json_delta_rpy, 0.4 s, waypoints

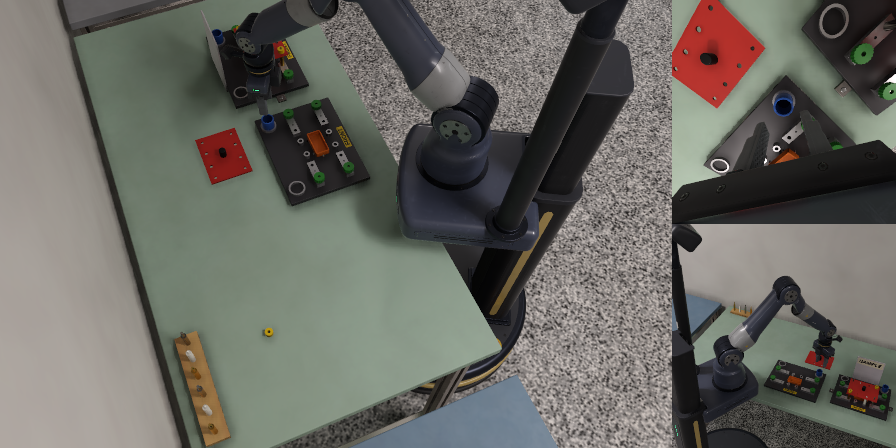R 520 -148 933, 0 0 -100, 0 -100 0, 42. Base. Camera 214 857 2134, 6 -49 -87, -99 -12 -1

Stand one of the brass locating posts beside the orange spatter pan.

{"arm": {"position": {"x": 0.1, "y": 0.0, "z": -0.5}, "rotation": {"roll": 0.0, "pitch": 0.1, "yaw": 0.0}}, "base": {"forward": 1.1, "left": -0.1, "turn_left": 1.0}}
